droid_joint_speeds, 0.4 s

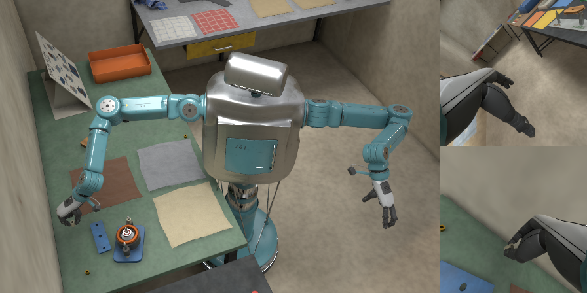R joints 36 90 -50 90 50 -62 87, 396 -665 123, 1 -1 -100, 35 -94 1, 2, tips 16 34 124, 16 58 126, 6 44 63. L joints 119 93 -101 131 64 -85 65, 400 430 282, 0 0 -100, -88 -47 0, 96, tips 15 12 123, 21 -106 124, 4 -106 125. Torso joints 343. Base. Camera 1261 -132 1512, -68 1 -73, -3 100 3

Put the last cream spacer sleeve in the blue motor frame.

[0.18, -0.08, 0.21, 0.37, -0.04, -0.66, 0.19, 1.00, 0.000, 0.000, 0.000, 0.000, 0.000, 0.000, 0.000, 0.000, 0.000, 0.00, 0.00, 0.00, 0.00, 0.00, 0.00, 0.00, 0.00, 0.000, 0.000, 0.000, 0.000, 0.000, 0.000, 0.000, 0.000, 0.000, 0.000, 0.000, 0.000, 0.000]
